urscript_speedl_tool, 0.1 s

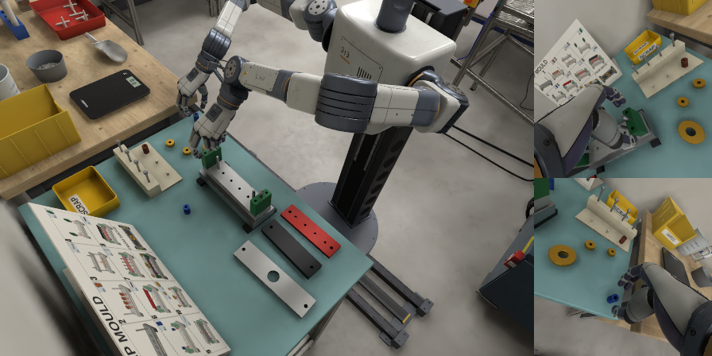R -203 806 902, -1 100 0, -82 0 -57, 40, tips 15 19 124, 24 74 126, 6 75 125, -10 40 66, -21 39 59. L -124 724 663, -1 100 0, 74 1 67, 68, tips 15 -5 124, 23 -88 125, 6 -88 125, -10 -40 66, -22 -39 59. Base. Camera 1709, 4 79 61, 100 -5 0

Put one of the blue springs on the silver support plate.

speedl(in_tool([0.000, 0.000, 0.000, 0.00, 0.00, 0.00]), a=5) # right
rq_move(148) # right
set_thumb([0.000, 0.000, 0.000]) # right
set_index([0.000, 0.000, 0.000]) # right
set_middle([0.000, 0.000, 0.000]) # right
set_ring([0.000, 0.000, 0.000]) # right
set_little([0.000, 0.000, 0.000]) # right
speedl(in_tool([0.000, -0.001, -0.011, 0.00, 0.00, 0.00]), a=5) # left
rq_move(80) # left
set_thumb([-0.001, -0.029, 0.000]) # left
set_index([0.000, 0.038, 0.001]) # left
set_middle([0.000, 0.029, 0.000]) # left
set_ring([0.000, 0.000, 0.000]) # left
set_little([0.000, 0.000, 0.000]) # left
set_base([0.000, 0.000, 0.00])
